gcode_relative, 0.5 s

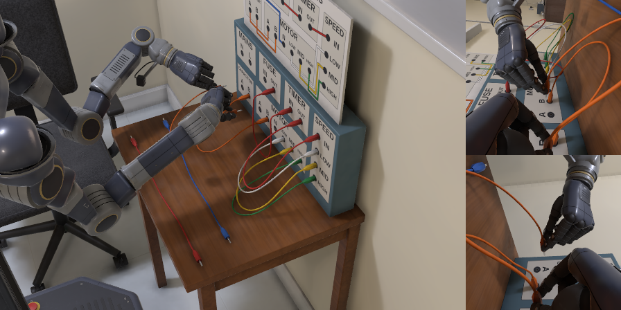R 610 101 95, 75 16 -64, 2 97 26, 0, tips 15 36 125, 16 58 126, 6 45 63, -10 43 56, -22 42 51. L 611 223 97, 75 -16 -64, -2 96 -26, 0, tips 11 -37 124, 16 -59 126, 6 -45 62, -10 -43 56, -22 -42 51. Base. Camera 137 -1064 1120, 27 67 -69, 91 -41 -3

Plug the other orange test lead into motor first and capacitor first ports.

T1 G91 G1 X40.9 Y7.9 Z-17.8 A0.3 B-0.3 C0.6 S0.0
T1 M100 (thumb) -0.2 0.1 -0.1
T1 M100 (index) -0.1 -0.2 0.8
T2 G91 G1 X39.7 Y-7.8 Z-20.3 A0.0 B0.1 C-0.6 S0.0
T2 M100 (thumb) 0.4 -0.4 -0.6
T2 M100 (index) 0.0 0.7 -0.8
